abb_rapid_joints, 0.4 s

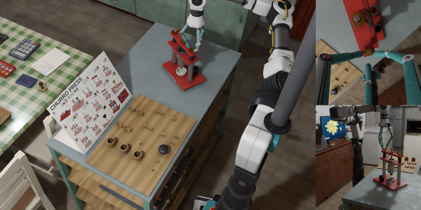R joints 123 73 -114 90 -81 97 1, 478 -442 282, 0 0 -100, -97 -25 0, 29, tips 0 -21 199, 17 11 199, -18 10 199. Torso joints 459. Base. Camera -22 767 1461, 31 -54 -78, -87 -50 0
MoveAbsJ [122.5,73.4,-114.5,90.4,-81.4,96.6,1.3], vmax, fine, tool0;
g_MoveTo 28.5;
Set_thumb [0.0,-20.8,199.3];
Set_index [17.5,10.6,198.9];
Set_middle [-18.0,10.2,199.2];
Set_torso [459.4];
Set_base [0.0,0.0,0.0];

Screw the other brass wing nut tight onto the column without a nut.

MoveAbsJ [119.8,74.6,-112.8,90.8,-82.5,95.9,-34.1], vmax, fine, tool0;
g_MoveTo 28.4;
Set_thumb [0.0,-20.6,199.2];
Set_index [17.6,10.6,198.9];
Set_middle [-18.0,10.1,199.3];
Set_base [0.0,0.1,0.0];
